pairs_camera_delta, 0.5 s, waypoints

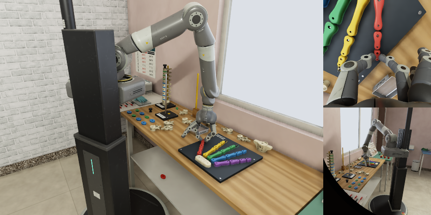R 241 177 1187, -6 96 29, -94 -16 31, 6, tips 0 -16 176, 30 113 166, 0 14 178, -30 113 166. Base. Camera 644, 0 -93 -37

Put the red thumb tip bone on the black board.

position x=+0 y=-2 z=-1 grip=+2 thumb thumb_x=+0 thumb_y=-2 thumb_z=+0 index index_x=+0 index_y=+1 index_z=+0 middle middle_x=+0 middle_y=+2 middle_z=+0 ring ring_x=+0 ring_y=+0 ring_z=+0 | base forward=+0 left=+0 turn_left=+0.0
